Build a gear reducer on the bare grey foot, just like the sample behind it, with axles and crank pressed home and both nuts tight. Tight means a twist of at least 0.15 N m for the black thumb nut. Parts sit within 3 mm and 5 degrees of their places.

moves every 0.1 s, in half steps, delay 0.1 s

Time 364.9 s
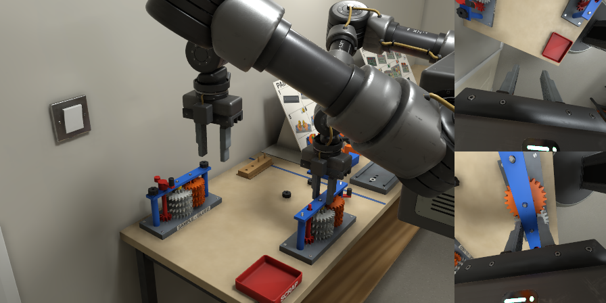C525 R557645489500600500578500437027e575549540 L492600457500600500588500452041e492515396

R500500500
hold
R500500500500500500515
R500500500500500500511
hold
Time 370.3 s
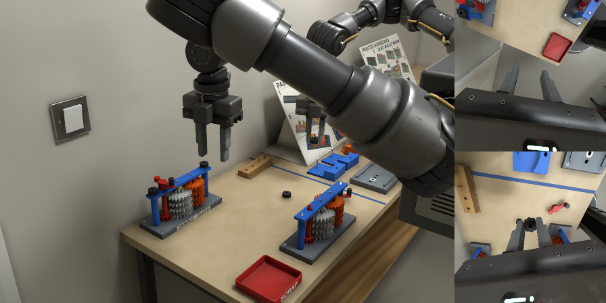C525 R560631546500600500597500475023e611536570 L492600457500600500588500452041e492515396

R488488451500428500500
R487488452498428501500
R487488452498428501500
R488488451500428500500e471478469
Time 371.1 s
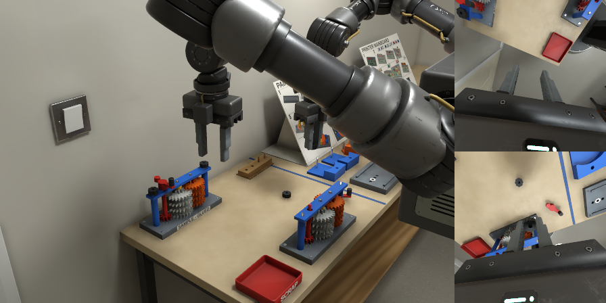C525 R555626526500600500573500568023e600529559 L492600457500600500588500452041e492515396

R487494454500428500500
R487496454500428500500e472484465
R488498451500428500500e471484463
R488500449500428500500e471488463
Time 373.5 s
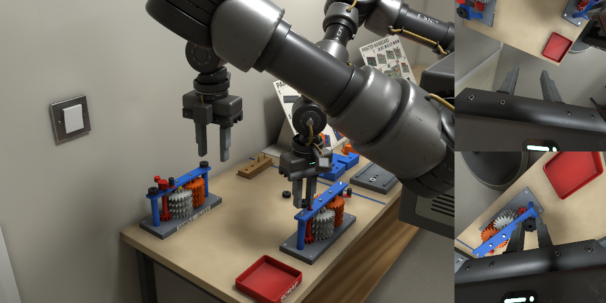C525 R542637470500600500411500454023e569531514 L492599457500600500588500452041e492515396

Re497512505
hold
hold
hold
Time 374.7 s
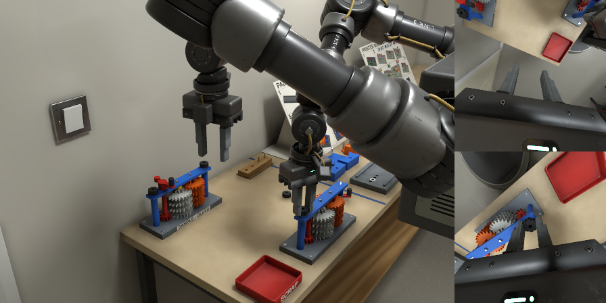C525 R542641470500600500412500452023e567536514 L492600457500600500588500452041e492515396

R502500499500594500500
R502500499500618500500
R502500499500620500500
R503500501500622500500
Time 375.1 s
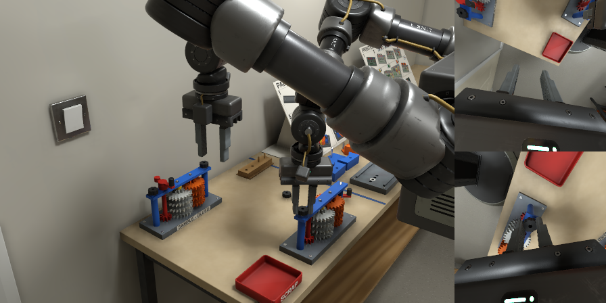C525 R542641470500600500401500511023e566539516 L492600457500600500588500452041e492515396

R503500501500620500500
R503500501500620500500
R502500499500622500500e497524511
R502500499500622500500
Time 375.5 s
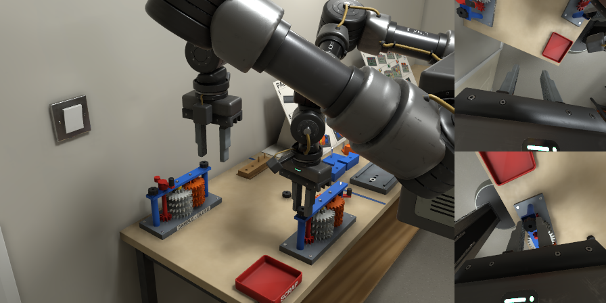C525 R542641470500600500441500580023e566545519 L492600457500600500588500452041e492515396

R504500499500620500500
R504500499500622500500e500512506
R504500499500620500500e501500504
R504500499500620500500
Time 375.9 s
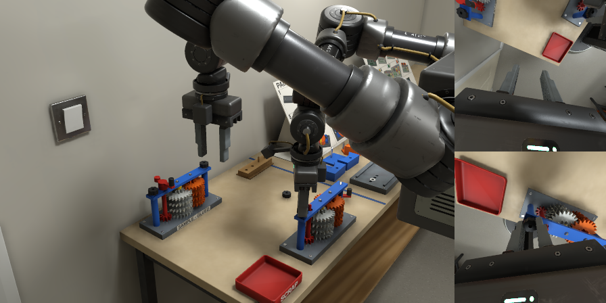C525 R542642470500600500520500598023e566549521 L492600457500600500588500452041e492515396

R504500499500620500500e501498502
R504500499498622501500e501498502
R503500497500622500500e500498500
R503500497500620500500e500498500
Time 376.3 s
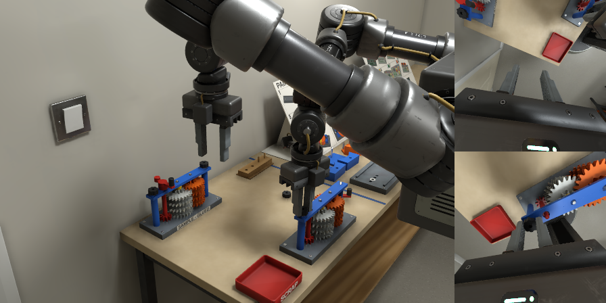C525 R542642470500600500586500551023e566548521 L492600457500600500588500452041e492515396

R503500497498620501500e500502500
R501500497498620501500e501498502
R501500497498622501500e501500502
R501500497500620500500
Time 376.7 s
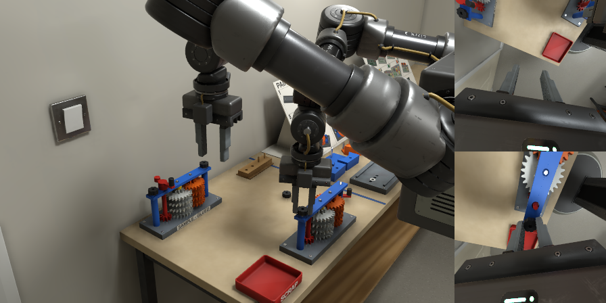C525 R542642470500600500596500471023e566549521 L492600457500600500588500452041e492515396

R501500497500620500500e500498500
R501500497500620500500e501494496
R501500497500612500500
R501500497500574500500
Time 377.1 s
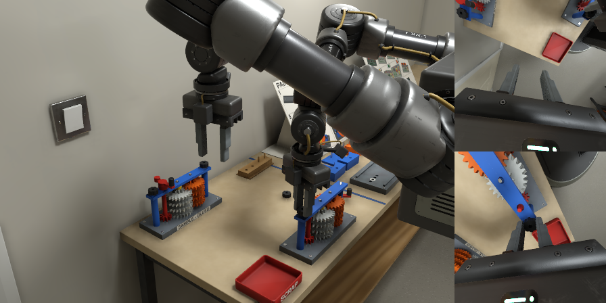C525 R542642470500600501543500410023e565548520 L492600457500600500588500452041e492515396

R499500498500532500500
hold
hold
hold
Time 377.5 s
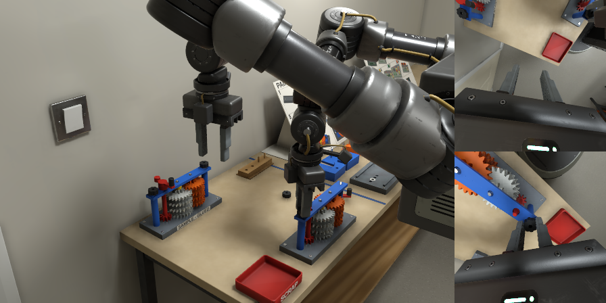C525 R542642470500600501521500402023e565550521 L492599457500600500588500452041e492515396

R500500500500498500515
R500500500500498500508
hold
hold
R502500499
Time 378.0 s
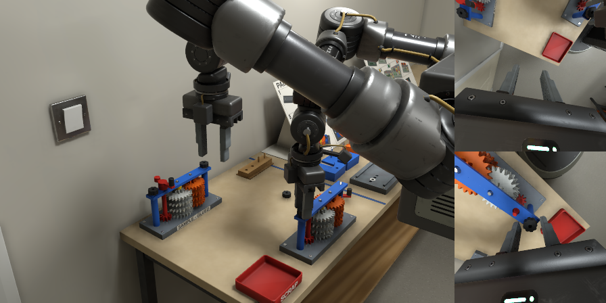C525 R542642470500600500522500402037e565550521 L492600457500600500588500452041e492515396

hold
R500500500500476500500
R500500500500430500500
R500500500500394500500e502474493
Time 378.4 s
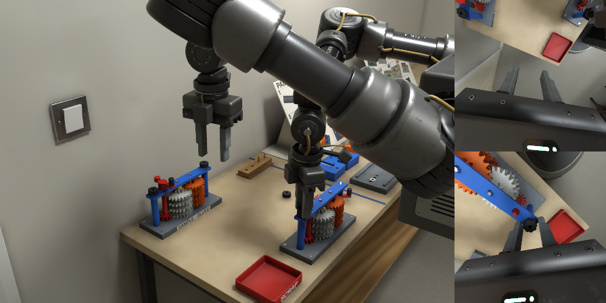C525 R542642470500600500527500404031e565550521 L492600457500600500588500452041e492515396

R500500500500380500500
R500498500500378500500
R503500501500378500500e503472491
R502500499500376500500
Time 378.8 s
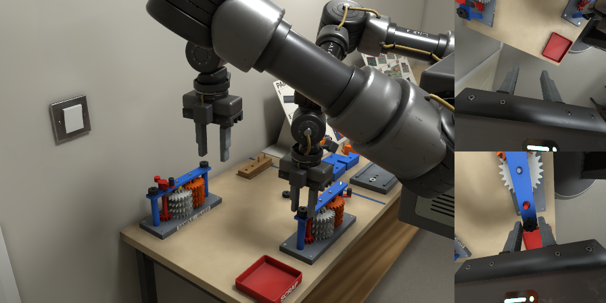C525 R542642470500600500586500449031e566545519 L492600457500600500588500452041e492515396

R500500500500378500500
R500498500500378500500e504472486
R500498500498378501500
R500500500500378500500
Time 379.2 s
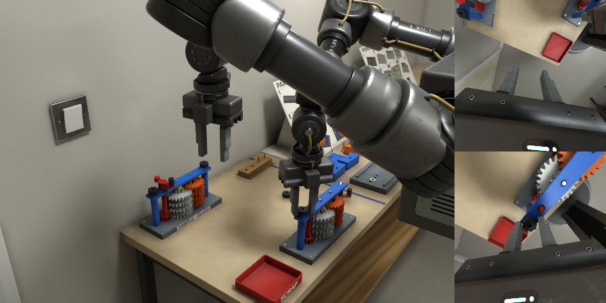C525 R542642470500600500595500532031e566540516 L492600457500600500588500452041e492515396

R500500500500378500500e501486491
R500500500500378500500
R500500500500378500500e500498500
R502500499500378500500e499504504
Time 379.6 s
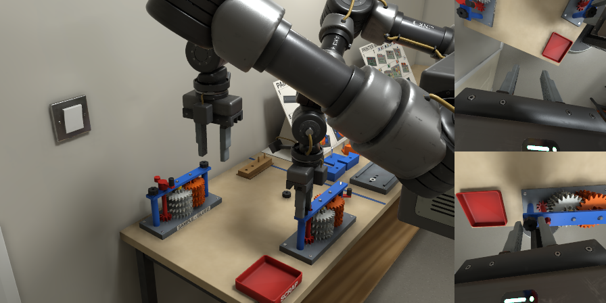C525 R542642470500600500539500592031e567536514 L492599457500600500588500452041e492515396

R501500502500378500500
R501500502500378500500e501500502
R500500500500378500500
R501500497500378500500e500506506
